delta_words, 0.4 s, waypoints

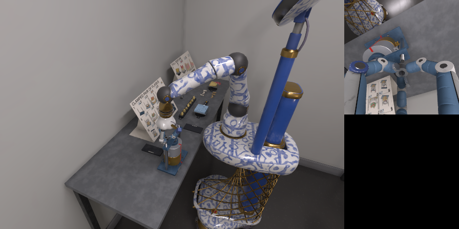R -28 666 728, 0 100 0, -98 0 -17, 15, tips 0 -15 132, 14 9 132, -13 7 131. Base. Camera 902, 0 58 82, 100 0 0

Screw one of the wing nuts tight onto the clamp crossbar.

R left 2 down 5 tipaway 0 close 15t500514490i481489484m518490485 B500500500
